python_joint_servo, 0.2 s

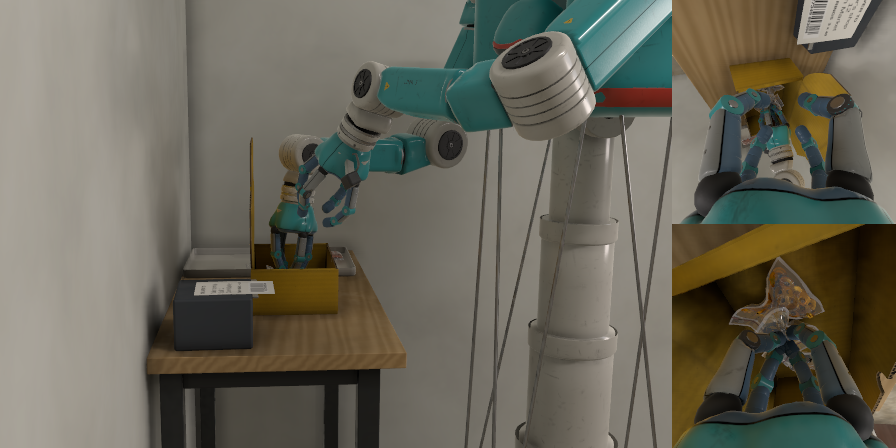R joints 19 1 -12 76 6 -84 -92, 461 -186 39, 15 6 -99, -32 95 0, 0, tips 0 -6 121, 13 0 126, 0 7 122, -2 0 124. L joints 47 26 -65 99 39 -62 -64, 450 2 184, 35 -42 -84, 78 63 1, 44, tips 0 29 123, 28 0 123, 0 -28 123, -28 0 123. Torso joints 593. Base. Camera 711 1185 368, -24 -96 -17, -97 24 1
right.servo_j([0.330, 0.025, -0.202, 1.323, 0.111, -1.462, -1.614])
right.gripper.move(0.000)
right.move_thumb(0.000, -0.006, 0.121)
right.move_index(0.013, 0.000, 0.126)
right.move_middle(0.000, 0.007, 0.122)
right.move_ring(-0.002, 0.000, 0.124)
left.servo_j([0.823, 0.459, -1.129, 1.734, 0.673, -1.082, -1.114])
left.gripper.move(0.044)
left.move_thumb(0.000, 0.029, 0.123)
left.move_index(0.028, 0.000, 0.123)
left.move_middle(0.000, -0.028, 0.123)
left.move_ring(-0.028, 0.000, 0.123)
torso.move(0.593)
base.move(0.000, 0.000, 0.000)

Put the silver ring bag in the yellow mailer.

right.servo_j([0.365, 0.009, -0.220, 1.275, 0.113, -1.447, -1.622])
right.move_thumb(0.000, 0.008, 0.111)
right.move_index(-0.022, 0.000, 0.100)
right.move_middle(0.000, -0.020, 0.101)
right.move_ring(0.027, 0.000, 0.101)
left.servo_j([0.801, 0.491, -1.120, 1.770, 0.653, -1.095, -1.083])
left.move_index(0.029, 0.000, 0.124)
left.move_middle(0.000, -0.029, 0.124)
left.move_ring(-0.029, 0.000, 0.124)
base.move(0.001, 0.002, -0.030)
